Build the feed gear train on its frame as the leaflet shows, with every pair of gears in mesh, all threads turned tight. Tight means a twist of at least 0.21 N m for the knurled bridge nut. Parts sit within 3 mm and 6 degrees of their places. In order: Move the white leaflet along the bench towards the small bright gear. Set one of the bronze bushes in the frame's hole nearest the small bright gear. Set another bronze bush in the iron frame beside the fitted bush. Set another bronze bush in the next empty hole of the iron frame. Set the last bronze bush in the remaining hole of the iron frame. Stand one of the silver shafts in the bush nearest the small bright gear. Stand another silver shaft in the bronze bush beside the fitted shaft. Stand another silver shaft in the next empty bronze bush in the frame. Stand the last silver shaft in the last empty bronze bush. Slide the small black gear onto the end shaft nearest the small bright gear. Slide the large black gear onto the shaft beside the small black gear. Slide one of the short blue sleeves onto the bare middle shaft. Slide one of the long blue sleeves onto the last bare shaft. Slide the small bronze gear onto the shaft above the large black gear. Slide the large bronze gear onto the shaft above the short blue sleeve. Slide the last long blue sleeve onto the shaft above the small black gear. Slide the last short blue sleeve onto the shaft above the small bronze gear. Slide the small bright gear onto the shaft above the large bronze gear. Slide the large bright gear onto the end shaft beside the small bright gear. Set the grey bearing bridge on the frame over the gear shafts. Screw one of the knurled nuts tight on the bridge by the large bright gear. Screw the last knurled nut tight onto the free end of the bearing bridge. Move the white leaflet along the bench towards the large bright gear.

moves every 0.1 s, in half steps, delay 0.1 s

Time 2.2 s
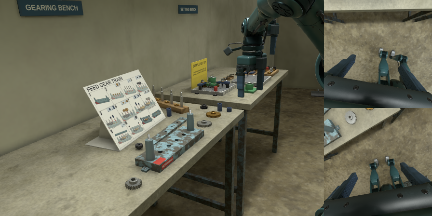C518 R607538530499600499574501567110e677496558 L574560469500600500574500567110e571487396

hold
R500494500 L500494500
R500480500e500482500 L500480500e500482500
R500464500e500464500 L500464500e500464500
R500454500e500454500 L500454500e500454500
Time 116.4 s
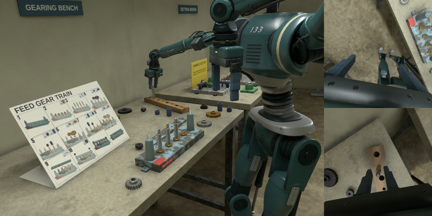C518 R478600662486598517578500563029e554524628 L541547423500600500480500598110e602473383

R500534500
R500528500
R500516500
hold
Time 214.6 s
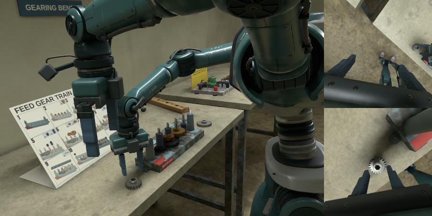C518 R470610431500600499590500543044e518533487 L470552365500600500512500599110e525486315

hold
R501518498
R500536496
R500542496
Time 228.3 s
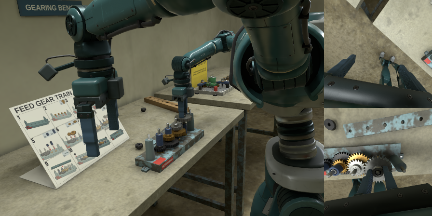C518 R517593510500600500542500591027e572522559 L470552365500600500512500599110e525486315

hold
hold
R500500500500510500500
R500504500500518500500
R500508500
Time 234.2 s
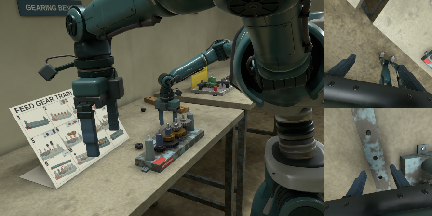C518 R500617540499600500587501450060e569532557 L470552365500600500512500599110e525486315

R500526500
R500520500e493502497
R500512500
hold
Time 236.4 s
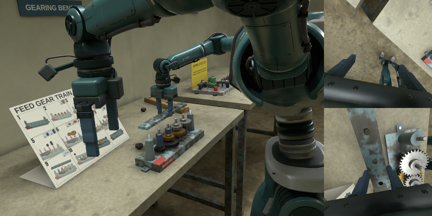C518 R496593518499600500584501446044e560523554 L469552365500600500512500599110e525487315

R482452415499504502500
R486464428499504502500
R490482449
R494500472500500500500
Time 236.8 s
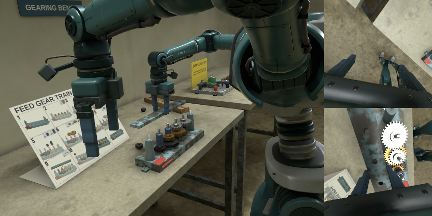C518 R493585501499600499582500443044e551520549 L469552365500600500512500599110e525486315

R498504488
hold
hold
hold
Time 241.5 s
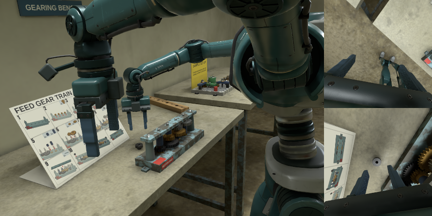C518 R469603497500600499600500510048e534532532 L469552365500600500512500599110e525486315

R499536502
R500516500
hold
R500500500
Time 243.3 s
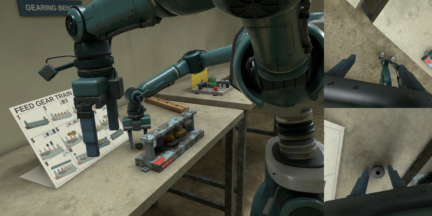C518 R469619496500600499600500509040e533539529 L470552365500600500512500599110e525486315

R500500500500500500464
hold
hold
R500496500
R500478500
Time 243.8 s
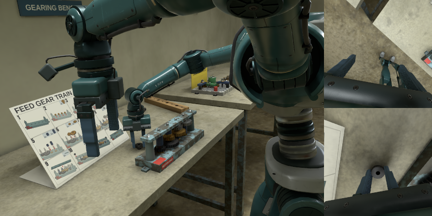C518 R469619496500600499600500509031e533539529 L470552365500600500512500599110e525486315

R502454501e500470511
R507428503e506454522
R517410507500498500500
R544418520500492500500
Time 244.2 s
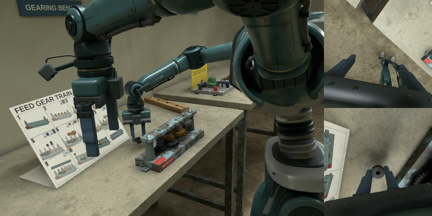C518 R471605497499600499600501510031e535531533 L470552365500600500512500599110e525486315

R571434533500486500500
R589448540500484500500
R593454542501482498500
R593456542501482498500
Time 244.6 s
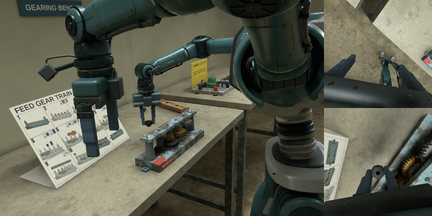C518 R485594504499600500598501519031e549524548 L470551365500600500512500599110e525486315

R593456542499484497500
R593458542498484499500
R593458542500484500500
R595458543501482498500
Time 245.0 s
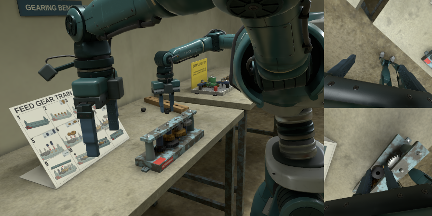C518 R505585513499600499595501531031e570520558 L470552365500600500512500599110e525486315

R591462543501482498500
R576490535501486498500
R559518526501490498500
R535532516
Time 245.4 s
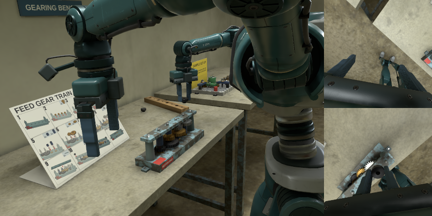C518 R522580521499600500591501542031e588520562 L470551365500600500512500599110e525486315

R512530507
R502520501
hold
hold
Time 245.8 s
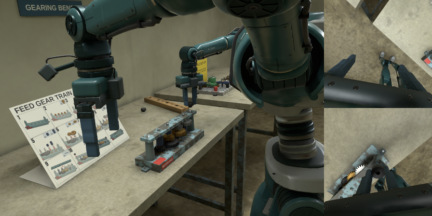C518 R525585523500600500590500543031e590521562 L470552365500600500512500599110e525486315

hold
R497506501
R497512501
R500514500498500499500
R500512500
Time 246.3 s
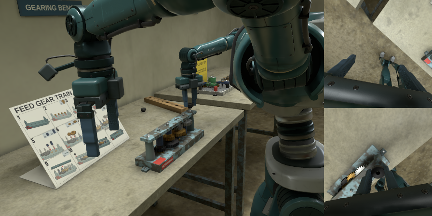C518 R525587523500600500590500543031e589522562 L470552365500600500512500599110e525486315

R500510500
R500508500
hold
R499504502500506500500
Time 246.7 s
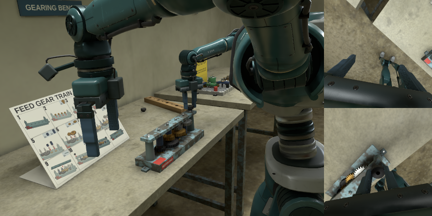C518 R525588523500600499590500543031e589522562 L470551365500600500512500599110e525486315

R500504500500542500500e499496502
R500504500500580500500
R500504500500600500500
R500504500502604501500
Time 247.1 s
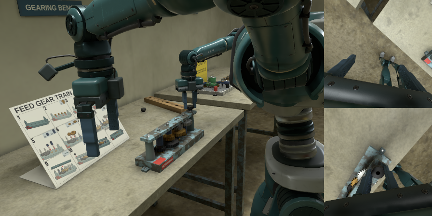C518 R525588523500600499600500506031e589522562 L470552365500600500512500599110e525486315

R500504500502606501500e499498502
R500504500500606500500
R500504500500604500500
R500504500500604500500
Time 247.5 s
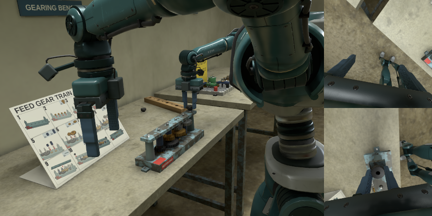C518 R525589523500600500570500428031e589522562 L470552365500600500512500599110e525486315

R500504500500604500500
R500504500500606500500e499496502
R500504500500606500500
R500504500500606500500
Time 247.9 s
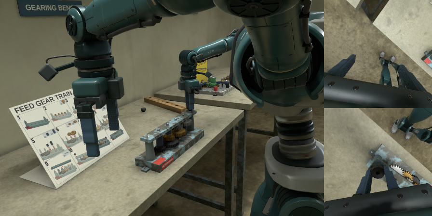C518 R525589523500600500501500400031e589522562 L470552365500600500512500599110e525486315

R500504500500606500500
R500504500502604501500
R500504500500604500500
R500504500500604500500
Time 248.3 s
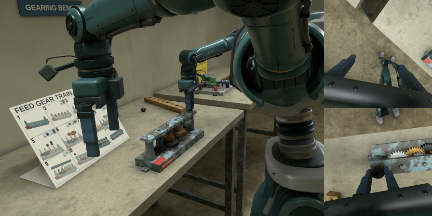C518 R525589523499600500439499421031e590523562 L470552365500600500512500599110e525486315

R500504500500606500500e497496501
R500504500500604500500
R500504500500606500500
R500504500500604500500
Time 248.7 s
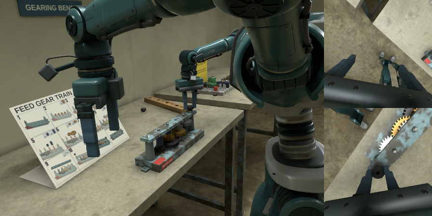C518 R525589523499600500400499495031e590523562 L470552365500600500512500599110e525486315

R500504500500604500500
R500504500500598500500
R500504500500564500500
hold
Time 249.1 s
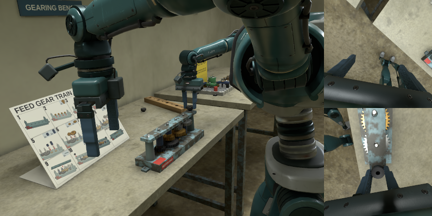C518 R525589523499600500415500553031e590524562 L470551365500600500512500599110e525486315

hold
hold
R500502500500500500510
R500502500500492500508
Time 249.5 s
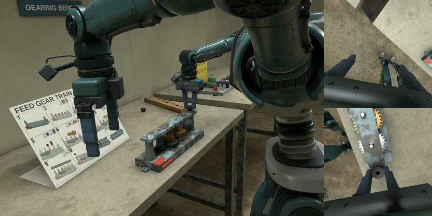C518 R525589523499600500418500557033e590524562 L470552365500600500512500599110e525486315

R500502500500454500500e497492501
R500500500500412500500
R500498500500392500500
R500500500500388500500
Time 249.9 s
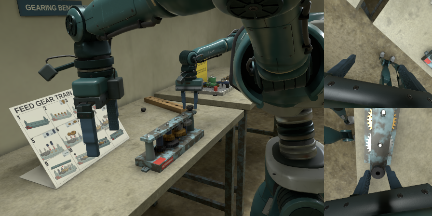C518 R525589523500600500400500507039e589523562 L470552365500600500512500599110e525486315

R500500500500388500500
R500500500500386500500
R500500500500386500500e497492501
R500500500500386500500
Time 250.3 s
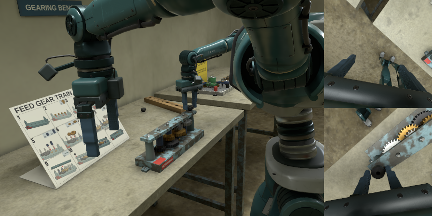C518 R525589523500600500428500431039e589523562 L470551365500600500512500599110e525486315

R498500499500386500500
R500502500500388500500
R500500500500388500500
R500500500500386500500
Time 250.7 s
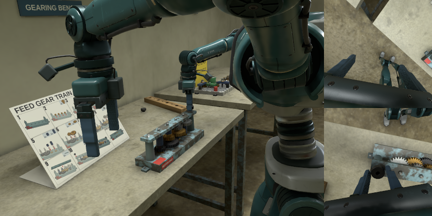C518 R525589523500600500503500400039e589523562 L470552365500600500512500599110e525486315

R500500500500386500500e499494502
R500500500500386500500
R500500500500388500500
R500500500500388500500
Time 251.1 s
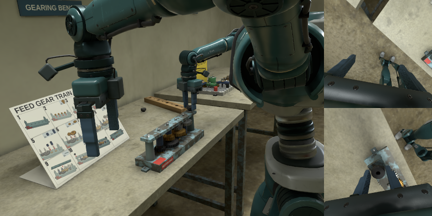C518 R525589523499600500576500435039e589522562 L470552365500600500512500599110e525486315

R500500500500386500500
R500500500500386500500e499496502
R500500500500386500500
R500500500500388500500
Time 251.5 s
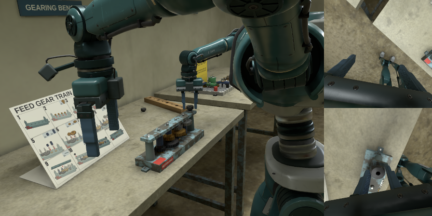C518 R525589523499600500597501523039e589522562 L470552365500600500512500599110e525486315

R500500500500386500500
R500500500500394500500
R500500500500432500500e497494501
hold
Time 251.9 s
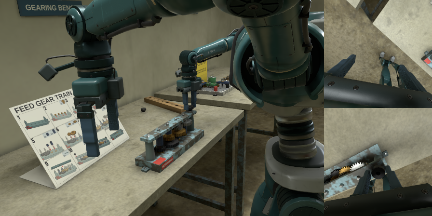C518 R525589523499600500566501575039e589522562 L470551365500600500512500599110e525486315

R500500500
R500502500501500498461
hold
R500500500
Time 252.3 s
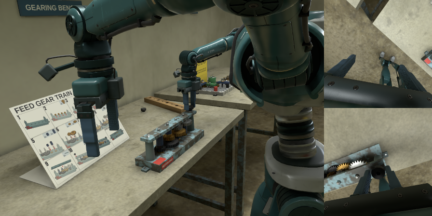C518 R525589523500600500566500575032e589521562 L470552365500600500512500599110e525486315

hold
R501500498499508502500
R501500498499548502500
R501500498500588500500
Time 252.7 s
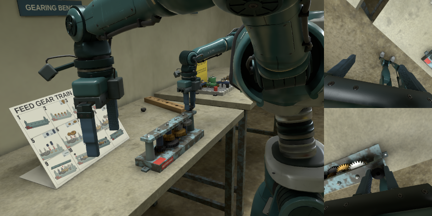C518 R525589523499600500576501565031e589521562 L470552365500600500512500599110e525486315

R501500498498608499500
R501500498498614499500
R501500498500614500500e500496500 Le502500501
R501500498500614500500
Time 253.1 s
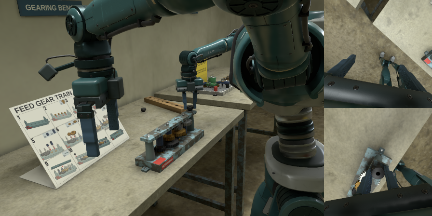C518 R525589523500600500598500479031e589522562 L470552365500600500512500599110e525486315

R500500500500614500500
R500500500500614500500
R498500499500612500500
R498500499500614500500
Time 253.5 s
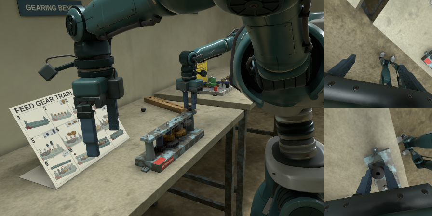C518 R525589523500600500559500419031e589523562 L470551365500600500512500599110e525486315

R498500499500614500500e499496502
R498500499500614500500
R498500499500614500500
R500500500500612500500
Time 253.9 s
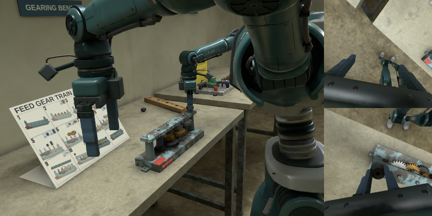C518 R525589523500600500479499402031e589523562 L470551365500600500512500599110e525486315

R500500500500614500500
R500500500500614500500e497494501
R500500500500614500500
R500500500500614500500
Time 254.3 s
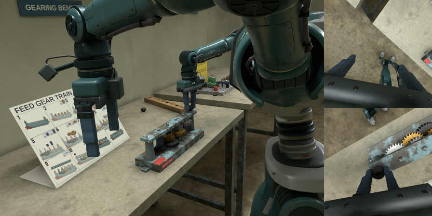C518 R525589523499600500409499459031e589522562 L470552365500600500512500599110e525486315

R499500502500614500500
R499500502500612500500
R499500502500614500500
R500500500500608500500
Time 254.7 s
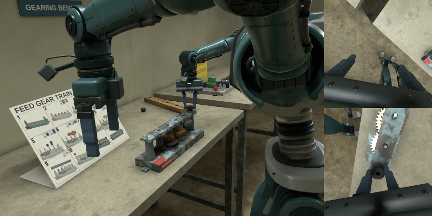C518 R525589523499600500408500540031e590523562 L470552365500600500512500599110e525486315

R500500500500568500500
R500500500500524500500
hold
hold
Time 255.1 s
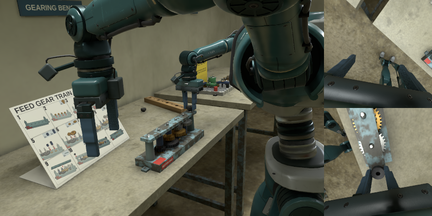C518 R525589523499600500418500557031e590524562 L470552365500600500512500599110e525486315

R500500500500500500510
R500500500500500500508
hold
hold
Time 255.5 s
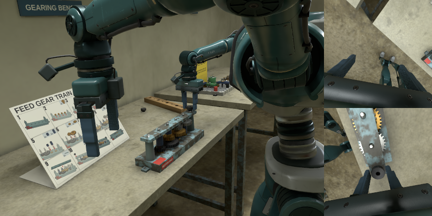C518 R525589523499600500418500557039e590524562 L470552365500600500512500599110e525486315

R500500500500492500500
R500500500500454500500e497490501
R500500500500412500500
R500498500500392500500
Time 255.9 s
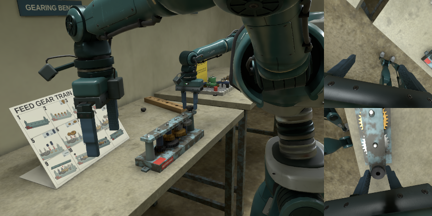C518 R525589523499600500404499527039e589523562 L470552365500600500512500599110e525486315

R500500500500388500500
R500500500500386500500
R500500500500386500500
R500500500502386501500
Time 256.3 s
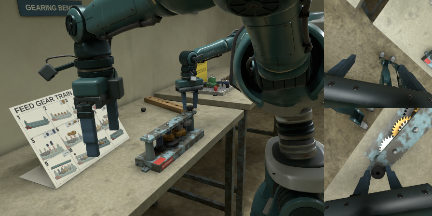C518 R525589523500600500415499447039e589523562 L470552365500600500512500599110e525486315

R500500500502386501500e501492503
R500500500500388500500
R500500500500388500500
R500502500500386500500
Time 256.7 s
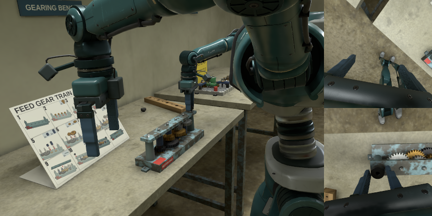C518 R525589523499600500482500402039e589522562 L470552365500600500512500599110e525486315

R500500500500386500500
R500498500500388500500
R500500500500386500500e497494501
R500500500500388500500
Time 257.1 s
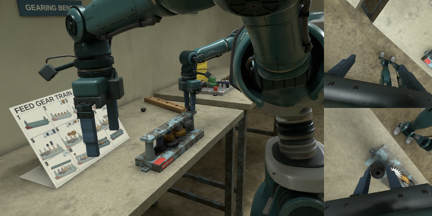C518 R525589523499600500561500421039e590522562 L470552365500600500512500599110e525486315

R499500502500386500500
R500500500500386500500
R500500500500388500500
R500500500500388500500e497496501
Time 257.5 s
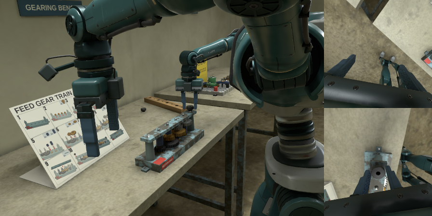C518 R525589523499600499600501502039e590522562 L470552365500600500512500599110e525486315

R500500500500386500500
R500500500500386500500
R500500500500394500500
R500500500500434500500
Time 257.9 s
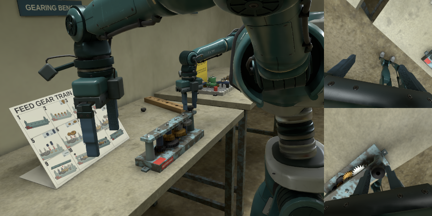C518 R525589523499600499574501567039e589522562 L470552365500600500512500599110e525486315

R500500500500474500500
hold
R502500501500500500461
hold
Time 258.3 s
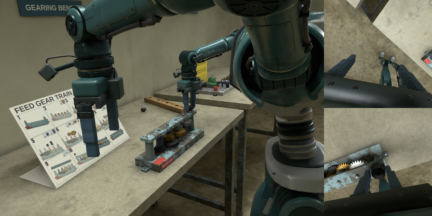C518 R525589523499600499566501575039e590522562 L470552365500600500512500599110e525486315

hold
hold
hold
hold
R500500500
